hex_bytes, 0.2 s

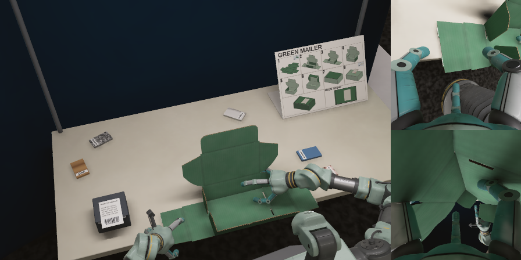R 152 1352 1052, -83 49 25, -26 5 -96, 95, tips 0 -56 147, 47 27 146, -49 28 146. L -149 1350 850, 22 73 65, 66 -60 45, 111, tips 0 63 147, 55 -32 147, -55 -31 147. Base. Camera 1409, -3 70 71, 100 4 0

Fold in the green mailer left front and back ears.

7F980F7EA84979C77D2678008008008008008008008008007A37618CF8068127F05EF80079B8007AF83080085B82D800800800800
